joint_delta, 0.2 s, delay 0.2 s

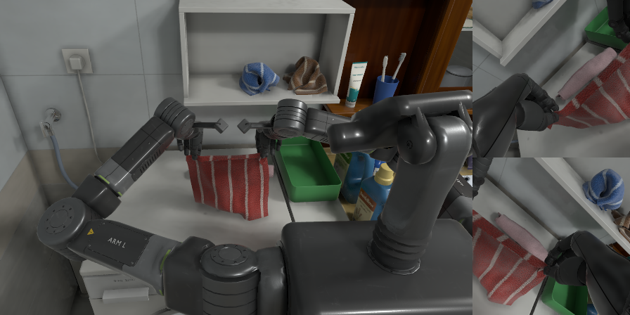R joints 93 3 -76 89 47 -92 71, 515 108 221, 12 1 -99, 98 15 12, 0, tips 16 46 124, 21 62 125, 5 47 125, -13 47 122, -28 49 109. L joints 73 63 -51 110 66 -76 32, 516 296 220, 11 -2 -99, -98 17 -12, 0, tips 12 -39 125, 19 -54 127, 3 -53 126, -12 -47 122, -28 -49 109. Torso joints 293. Base. Camera -301 249 786, 81 -7 -58, -6 -100 3

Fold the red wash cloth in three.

R533495525448511508456500t502521490i499487496m500495497r500500500l500501500 L562450494450482457511500t506475489i500516494m502507496r500499500l500500500 B500500500
